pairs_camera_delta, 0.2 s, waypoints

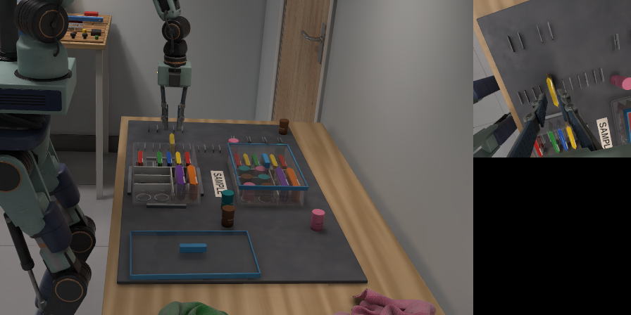R -190 -104 1987, -8 92 40, 99 3 12, 26. Base. Camera 822, 8 -91 -41

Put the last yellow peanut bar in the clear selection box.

position x=+0 y=+0 z=+0 rotation rx=+0.2 ry=+0.1 rz=-0.1 | base forward=+0 left=+0 turn_left=+0.0
